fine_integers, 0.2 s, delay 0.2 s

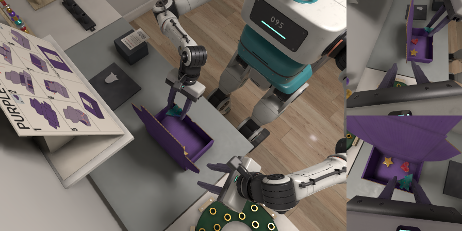R 523 -56 926, 33 7 -94, 21 -98 0, 52. L 619 200 1017, 16 -52 -84, -94 -33 2, 50. Base. Camera 786 244 1767, -26 -32 -91, -76 64 0
52337,-5647,92598,-30449,-3181,-5362,5226,61927,20037,101687,22255,-15699,6372,5021,0,0,0

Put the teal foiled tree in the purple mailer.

52195,3524,89298,-30773,-913,-5510,5014,61892,20050,101728,22247,-15694,6383,5021,-9,1,0
